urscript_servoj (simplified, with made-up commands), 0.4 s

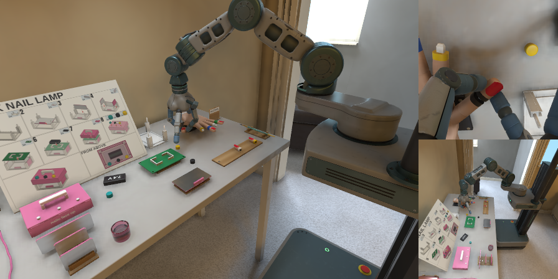R joints 13 -37 51 79 6 49 -15, 662 131 55, 4 -6 -100, 83 56 0, 13, tips 0 -16 156, 125 0 136, 0 16 156, -126 0 136. Torso joints 581. Base. Camera -12 731 468, 59 -66 -46, -76 -66 -3
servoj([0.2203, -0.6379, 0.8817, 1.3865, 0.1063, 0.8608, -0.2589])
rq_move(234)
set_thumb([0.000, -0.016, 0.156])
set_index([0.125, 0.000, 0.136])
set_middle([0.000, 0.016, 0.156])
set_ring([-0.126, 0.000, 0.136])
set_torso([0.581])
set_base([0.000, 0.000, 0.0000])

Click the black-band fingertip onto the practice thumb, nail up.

servoj([0.2286, -0.6166, 0.8979, 1.3652, 0.1115, 0.8616, -0.2811])
rq_move(255)
set_thumb([0.000, 0.011, 0.139])
set_index([0.126, 0.000, 0.136])
set_middle([0.000, -0.026, 0.120])
set_base([0.000, 0.000, 0.0005])
